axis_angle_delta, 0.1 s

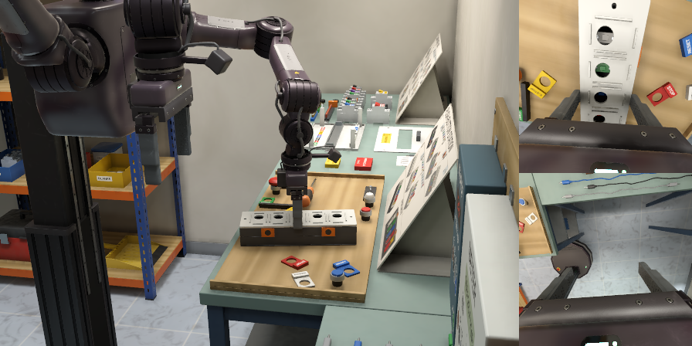R 380 -483 402, 0 0 -100, 0 -100 0, 110. L 453 80 69, 0 0 -100, 18 -98 0, 83. Base. Camera 725 -1306 711, -24 91 -35, 97 24 -4

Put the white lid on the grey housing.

right position: 0.0 0.0 0.0; rotation: -0.05 1.00 -0.05 0.1
left position: -0.1 0.0 -0.2; gripper: 9.4
base: 0.0 0.0 0.0
